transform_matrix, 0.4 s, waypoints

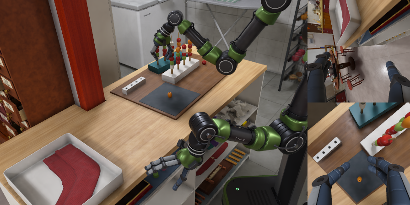R 574 -421 193, 4 -20 -98, -96 -29 2, 41, tips 0 -29 146, 12 28 147, -12 28 147. L 593 352 102, 78 20 -60, -58 -15 -80, 126, tips 0 75 145, 12 -74 147, -12 -74 147. Base. Camera 581 1011 861, 3 -83 -56, -100 0 -6
right matrix: 0.288 -0.957 0.040 0.574 -0.935 -0.290 -0.204 -0.421 0.207 0.021 -0.978 0.193; gripper: 0.041; thumb: 0.000 -0.029 0.146; index: 0.012 0.028 0.147; middle: -0.012 0.028 0.147
left matrix: 0.247 -0.578 0.777 0.593 -0.969 -0.149 0.197 0.352 0.002 -0.802 -0.597 0.102; gripper: 0.126; thumb: 0.000 0.075 0.145; index: 0.012 -0.074 0.147; middle: -0.012 -0.074 0.147
base: 0.000 0.000 0.000

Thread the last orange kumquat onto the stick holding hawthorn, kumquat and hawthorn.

right matrix: 0.287 -0.957 0.042 0.545 -0.935 -0.290 -0.205 -0.299 0.208 0.020 -0.978 0.092; thumb: 0.000 -0.030 0.146
left matrix: 0.247 -0.578 0.778 0.593 -0.969 -0.150 0.197 0.353 0.003 -0.802 -0.597 0.102
